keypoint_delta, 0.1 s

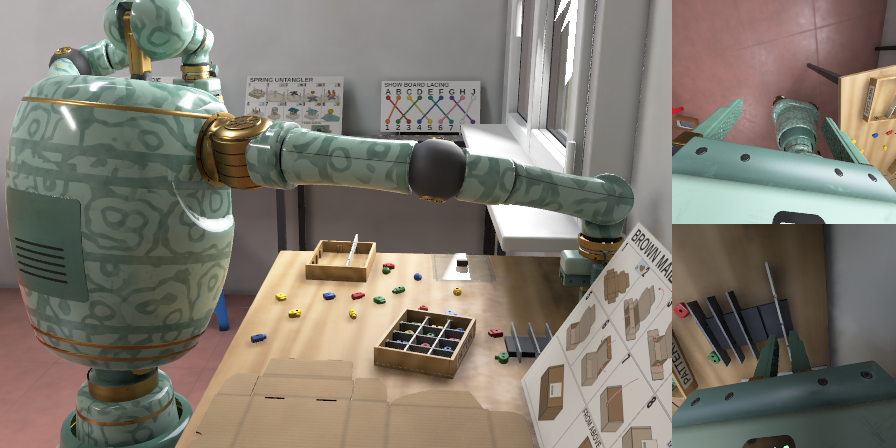R 418 516 1123, 0 100 -1, 99 0 -10, 16. L -330 291 1756, 0 100 0, 85 0 -53, 110. Base. Camera 574, 0 29 96, 100 1 0

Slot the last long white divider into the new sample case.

R500504500500501500500500500 L500500500 B500500500
